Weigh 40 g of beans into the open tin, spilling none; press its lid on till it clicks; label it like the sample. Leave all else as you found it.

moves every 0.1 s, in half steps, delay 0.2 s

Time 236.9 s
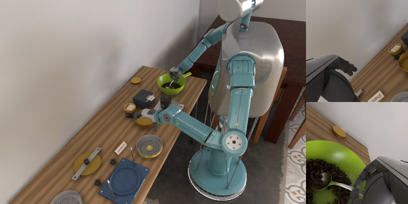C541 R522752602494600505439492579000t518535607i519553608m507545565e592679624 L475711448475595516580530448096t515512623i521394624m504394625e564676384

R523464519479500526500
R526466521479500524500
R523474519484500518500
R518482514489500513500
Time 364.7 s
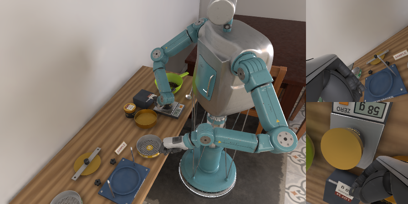C541 R484743539446512584506599489000t516545623i516557624m507545563e495675558 L499711400470595502595530493000t521456580i518453624m506456575e607676386

hold
hold
R495496487500494498500
R490490467498488492500
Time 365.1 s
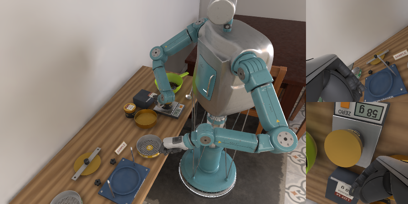C541 R484741538447512584506599489000t516545623i516557624m507545563e495674558 L499711400470595502595530493000t521456580i518453624m506456575e607676386

R483480440497478486500
R484472417493468481500
R499466402492462477500
R518462397492458475500
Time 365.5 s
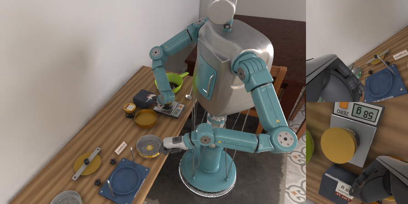C541 R481738529438518576515598489000t516545623i516557624m507545563e494671552 L499711400470595502595530493000t521456580i518453624m506456575e607676386

R547462404492458477500
R572464417492460477500e506480455
R585466434495464479500
R585472451495468481500
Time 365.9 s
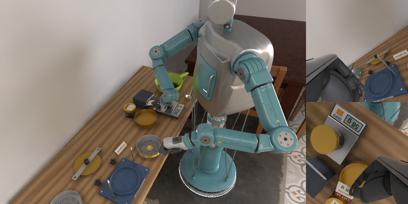C541 R487731507423535553535593491000t516545623i516557624m507545563e495666542 L499711400470595502595530493000t521456580i518453624m506456575e607677386

R567482469497476486500e512512483
R543488481498486490500e513524495
R520494491499494496500
hold
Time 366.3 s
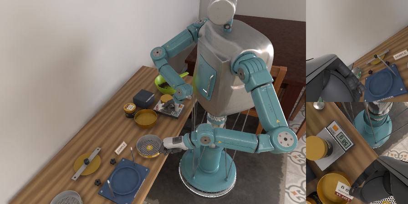C541 R501726497418545536547588496000t516545623i516557624m507545563e496666538 L499711400470595502595530493000t521456580i518453624m506456575e607677386

R502500500500500500500
hold
B500500499
B500500492
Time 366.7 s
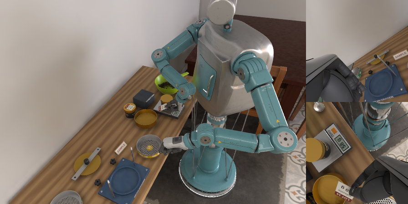C541 R504725495418547533549587497000t516545623i516557624m507545563e497668537 L499711400470595502595530493000t521456580i518453624m506456575e607677386

B500500479
B500500465
B500500452
B500500441
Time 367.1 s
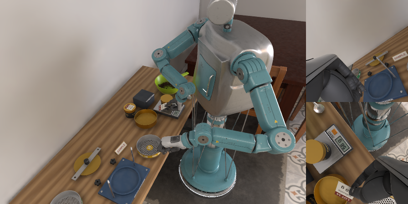C541 R504725499420547537549587495000t516545623i516557624m507545563e499668542 L494711404470595504595530489000t521456580i518453624m506456575e600677385

B500500434
B500500430
B500500430
Rt502504498 B500500433
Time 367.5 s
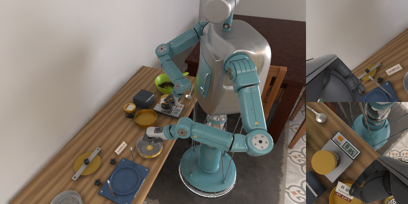C541 R503726514428547551547587486000t516545623i516557624m507545563e507668559 L476711423472596509591530472000t521456580i518453624m506456575e575677384

R500500500 B500500438
B500500447
B500500459
B500500472
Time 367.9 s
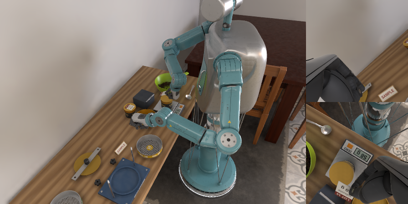C541 R505726529438547563544587477000t516545623i516557624m507545563e516668570 L462711444474596514585530456000t521456580i518453624m506456575e556677388

B500500486
hold
hold
hold
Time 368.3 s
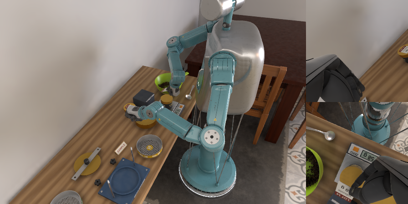C541 R507726537445547569541587473000t516545623i516556624m507545563e522668577 L457711456475596516580530448000t521456580i518453624m506456575e545677391

hold
R498540500e516536500 L504502509500508500500
R498572499e531560499 L510506522498518500500
R500556500e524544498 L517510543496532501500
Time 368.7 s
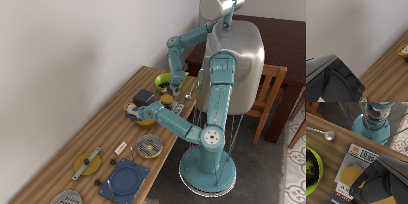C541 R507726536444547568541587473000t516545623i516556624m507545563e523671576 L457711456475595516580530448000t521456580i518453624m506456575e545676391

R500520500498498500500e510514500 L523512562496546501500
Re503502503 L529518575496552499500
L530518583496554499500
L534520589496556499500
